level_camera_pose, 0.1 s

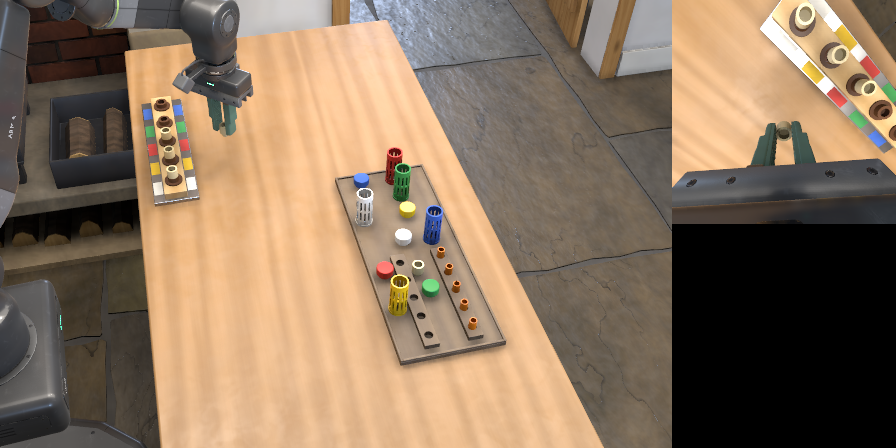R -201 964 1215, 0 100 0, -88 0 48, 18. Base. Camera 1040, 0 71 71, 100 0 0
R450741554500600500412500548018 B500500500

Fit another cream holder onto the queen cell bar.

R439741560500600500412500548000
